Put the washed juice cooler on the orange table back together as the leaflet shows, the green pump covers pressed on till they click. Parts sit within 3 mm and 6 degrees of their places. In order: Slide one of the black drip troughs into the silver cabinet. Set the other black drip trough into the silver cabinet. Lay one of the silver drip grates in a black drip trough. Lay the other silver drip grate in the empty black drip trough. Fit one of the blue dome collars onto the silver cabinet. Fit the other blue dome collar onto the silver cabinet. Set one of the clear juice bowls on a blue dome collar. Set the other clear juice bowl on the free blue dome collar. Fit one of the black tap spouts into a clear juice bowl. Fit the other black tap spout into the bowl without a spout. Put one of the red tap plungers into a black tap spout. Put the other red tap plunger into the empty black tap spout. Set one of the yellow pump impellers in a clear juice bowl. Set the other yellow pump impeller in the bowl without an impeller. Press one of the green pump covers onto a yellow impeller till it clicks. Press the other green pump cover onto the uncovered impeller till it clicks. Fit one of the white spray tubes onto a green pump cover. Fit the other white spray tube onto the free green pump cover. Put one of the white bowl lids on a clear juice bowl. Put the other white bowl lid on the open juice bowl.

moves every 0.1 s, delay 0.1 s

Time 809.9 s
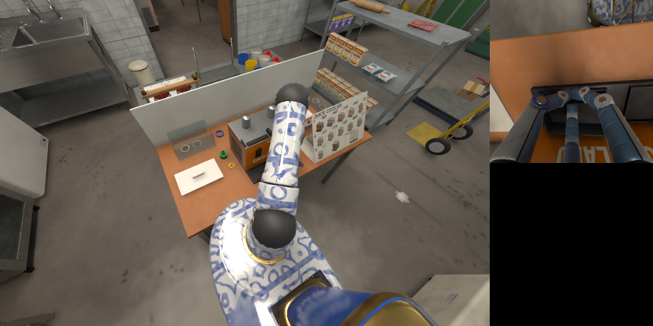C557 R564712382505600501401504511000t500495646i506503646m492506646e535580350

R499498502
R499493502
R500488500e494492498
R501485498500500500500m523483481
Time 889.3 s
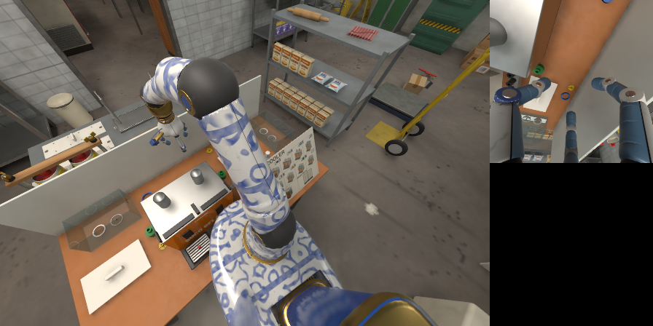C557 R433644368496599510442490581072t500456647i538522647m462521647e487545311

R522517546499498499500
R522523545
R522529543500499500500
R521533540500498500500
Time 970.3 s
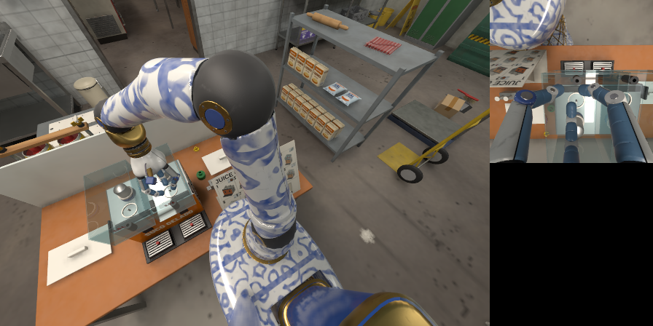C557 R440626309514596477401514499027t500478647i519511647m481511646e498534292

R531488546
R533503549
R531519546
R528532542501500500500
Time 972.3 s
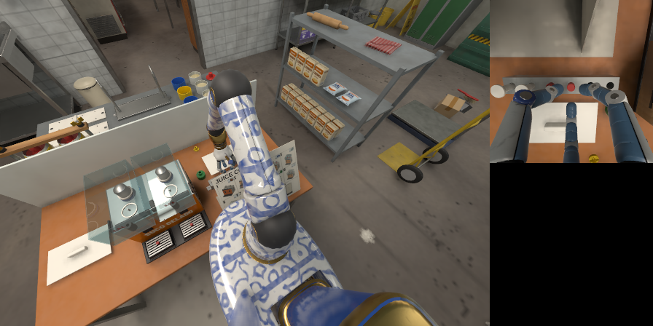C557 R479693363512597480401512499029t500477647i519511647m480511647e493563337

R500509500
R500519500
R500522500
R500521500
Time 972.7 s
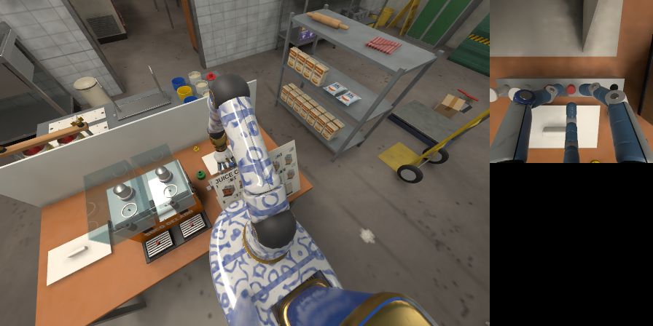C557 R479698363512597480401512499029t500477647i519511647m480511647e492566339

R501517500
R500512500
R500507500
hold
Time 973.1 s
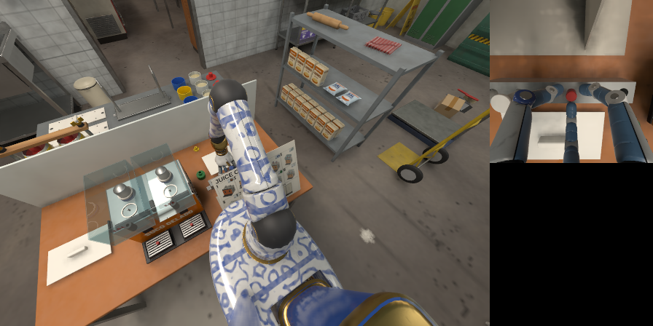C557 R479705363512597480401512499028t500477647i519511647m481511646e491572342

hold
Rt500503500i497498500m501499501
Rt500505500i495497500m503498501
Rt500505500
Rt500505500i495497500m503498501
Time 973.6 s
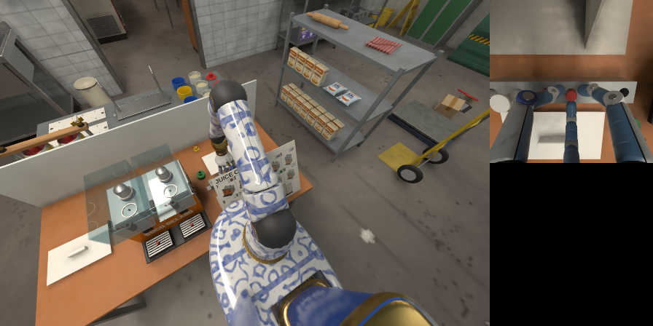C557 R479705363512597480401512499021t500481647i516510647m484509646e491572342

Rt500505500i495497500m503498501
Rt500505500i495497500m504498501
Rt500502499i496498498m502499499
Rt500505497i492495495m506496496
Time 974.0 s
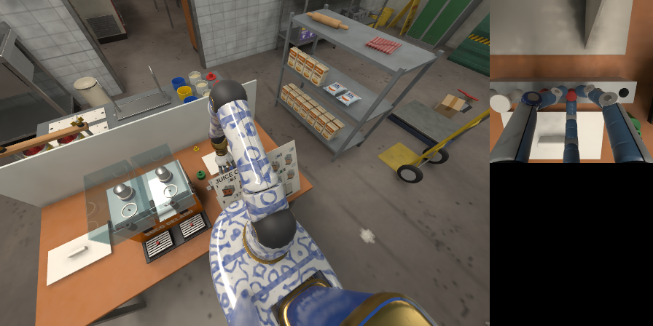C557 R479705364512597480401512499015t500485648i513508648m487508647e491572342

Rt500509495i488493492m510494493
hold
R500498500i490494494
R500488500
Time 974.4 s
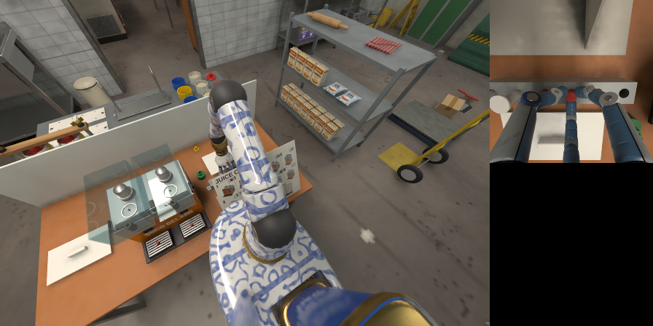C557 R479705363512597480401512499013t500485647i512507646m487507646e491572342

R500477500
R500470499
R499466498
R493459493
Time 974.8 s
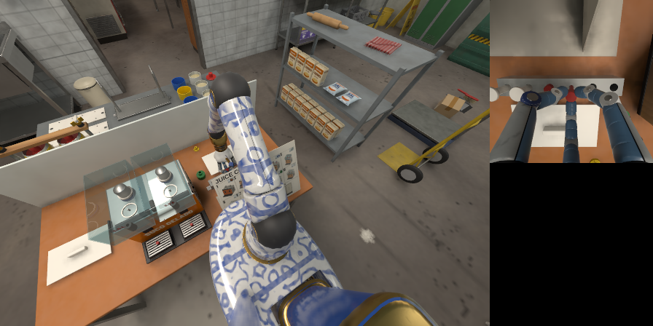C557 R479695363512597480401512499013t500485646i512507646m487507646e492566339

R487453487498499499500
R483449484
R481448482498500499500
R481447481
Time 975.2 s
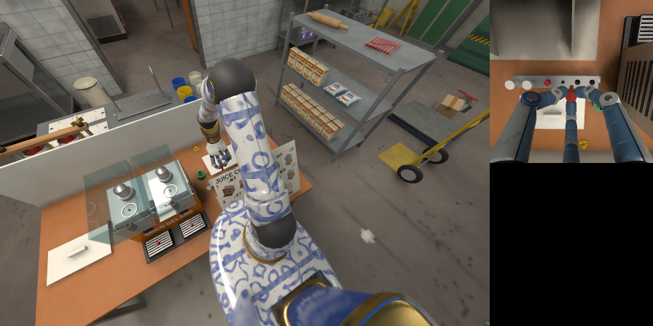C557 R473674358513597480401512498013t500485646i512507646m487507646e495553328

R481447481498500499500
R480448480498500499500
R479448479498500499500
R478449478497500499500
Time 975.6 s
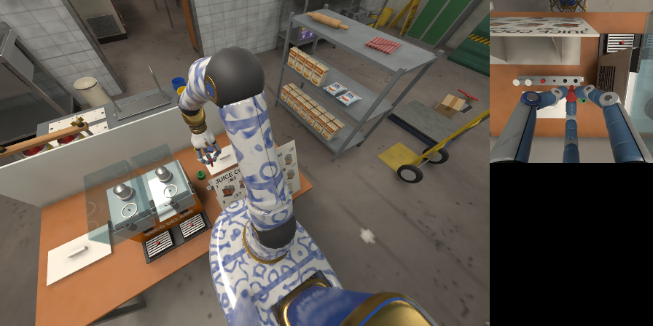C557 R464650349513597479401513498013t500485646i512507646m487507646e497542313

R477450477
R475451476498500499500
R474453474498500498500
R472456472497500499500
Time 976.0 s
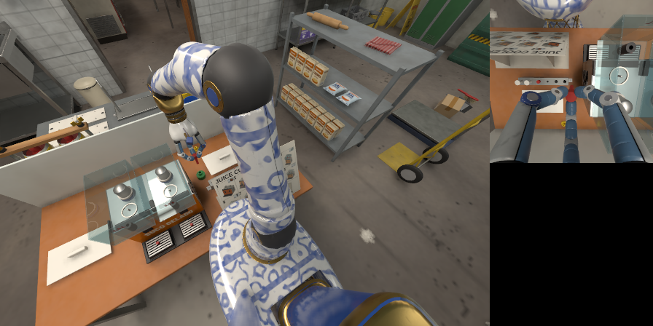C557 R454629339515596477401515497013t500485646i512507646m487507646e499537303

R471459470497500499500
R469462468
R465466465498500499500
R462473463497500499500
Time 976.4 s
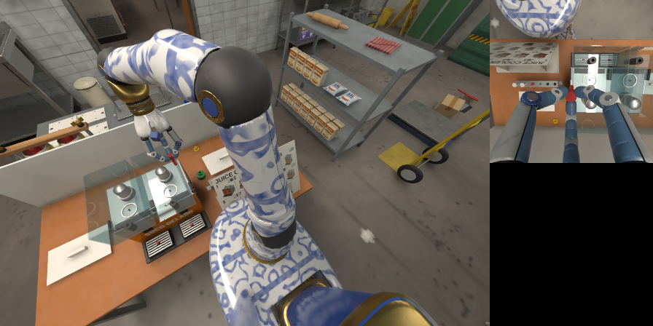C557 R441611326516596475401516497013t500485646i512507646m487507646e498535297

R460480461497500499500
R459490459
R459498458498501500500
R459506458497501500500
